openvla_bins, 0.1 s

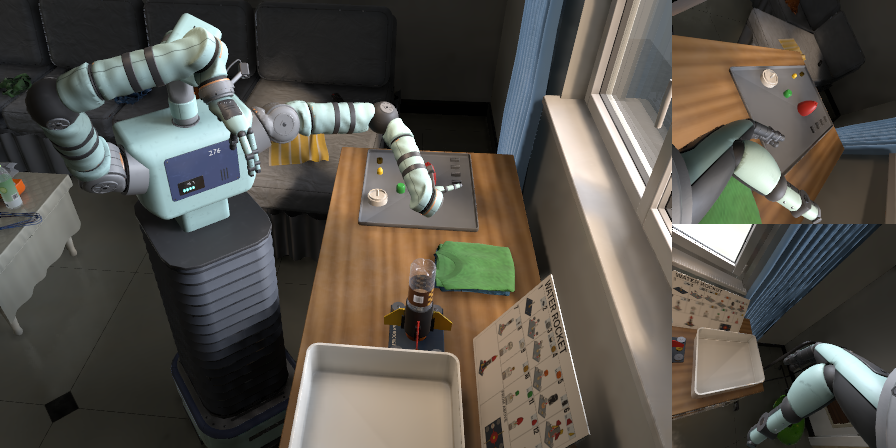R -177 -128 1104, 2 77 63, 54 53 -66, 81, tips 13 -10 103, 18 89 104, 3 90 105. L 329 -99 1703, 81 -26 53, 49 -21 -85, 81, tips 13 10 103, 18 -88 105, 4 -89 105. Base. Camera 1242, -2 -77 -63

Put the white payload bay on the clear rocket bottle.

128 128 128 128 128 128 255 128 128 128 128 128 128 128 128 128 126 122 138 121 104 122 255 128 128 128 128 128 128 128 128 128 128 128 128
